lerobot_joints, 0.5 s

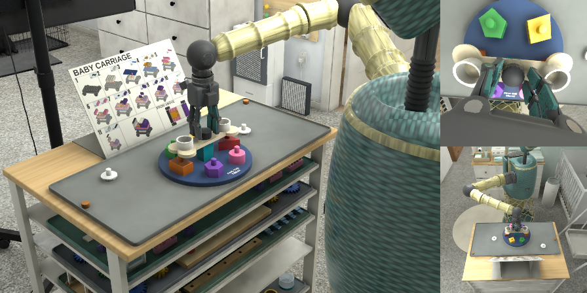R joints 120 61 59 115 102 80 80, 656 -300 121, 0 0 -100, -52 -85 0, 49. Torso joints 543. Base. Camera -17 1060 871, 37 -80 -47, -91 -41 -2
{"j1.pos": 120.3, "j2.pos": 61.5, "j3.pos": 59.1, "j4.pos": 115.4, "j5.pos": 102.1, "j6.pos": 79.6, "j7.pos": 80.3, "grip.pos": 44, "t1.pos": 542.8, "forward.pos": 0.0, "left.pos": 0.0, "turn_left.pos": 0.0}

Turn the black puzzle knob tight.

{"j1.pos": 117.9, "j2.pos": 62.1, "j3.pos": 61.9, "j4.pos": 115.4, "j5.pos": 101.3, "j6.pos": 80.7, "j7.pos": 21.2, "grip.pos": 44, "t1.pos": 543.4, "forward.pos": 0.1, "left.pos": -0.1, "turn_left.pos": 0.0}
